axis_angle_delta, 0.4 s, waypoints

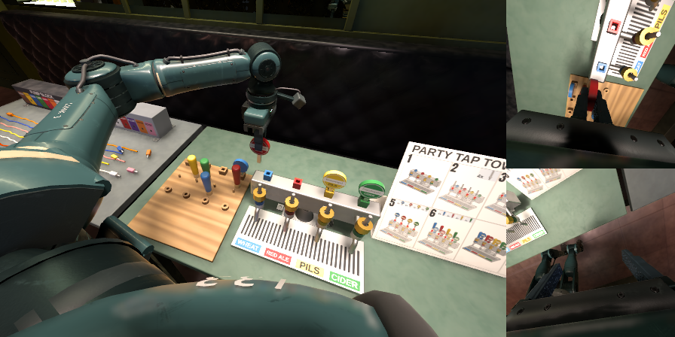R 309 -368 384, 0 0 -100, 0 -100 0, 110. L 485 258 236, 0 1 -100, -98 -20 -1, 11. Base. Head 32 45. Camera 99 43 583, 60 37 -71, 52 -85 0

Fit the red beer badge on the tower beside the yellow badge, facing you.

right position: 0.0 0.0 0.0
left position: 0.4 -11.1 1.5; rotation: -0.78 0.23 -0.57 0.8; gripper: 0.0
base: 0.0 0.0 0.0
head: -0.1 0.0
